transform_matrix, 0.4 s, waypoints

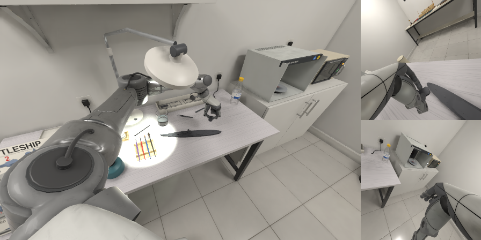R 603 -302 356, 0 0 -100, 100 0 0, 104, tips 9 -10 133, 25 112 135, 7 113 135, -11 113 131. L 738 248 98, 1 0 -100, -24 97 0, 4, tips 17 -37 122, 18 -65 123, 7 -48 74, -11 -45 66. Base. Head 34 41. Camera 126 48 627, 62 43 -66, 57 -82 0
right matrix: -0.001 1.000 -0.002 0.603 1.000 0.001 0.001 -0.302 0.001 -0.002 -1.000 0.356; gripper: 0.104; thumb: 0.009 -0.010 0.133; index: 0.025 0.112 0.135; middle: 0.007 0.113 0.135; ring: -0.011 0.113 0.131
left matrix: -0.971 -0.241 0.013 0.738 -0.241 0.971 0.003 0.248 -0.013 0.000 -1.000 0.098; gripper: 0.004; thumb: 0.017 -0.037 0.122; index: 0.018 -0.065 0.123; middle: 0.007 -0.048 0.074; ring: -0.011 -0.045 0.066
base: 0.000 0.000 0.000
head: 0.602 0.720

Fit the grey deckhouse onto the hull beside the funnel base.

right matrix: -0.001 1.000 -0.001 0.603 1.000 0.001 0.000 -0.303 0.000 -0.001 -1.000 0.356
left matrix: -0.936 0.351 0.001 0.702 0.351 0.936 -0.001 0.267 -0.001 -0.001 -1.000 0.083; gripper: 0.000; thumb: 0.017 -0.040 0.121; index: 0.018 -0.063 0.122
